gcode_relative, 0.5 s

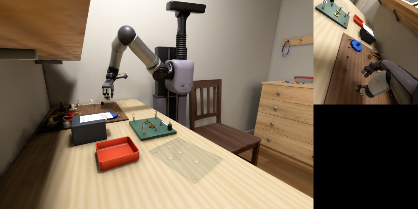R 3 -465 860, 0 0 -100, 84 -55 0, 30, tips 13 18 104, 20 61 105, 5 61 105, -8 34 55. Base. Camera 945 -478 1043, -92 32 -25, 33 95 0

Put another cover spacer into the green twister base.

G91 G1 X-71.2 Y-35.2 Z-6.2 A0.1 B0.0 C-20.1 S30.4
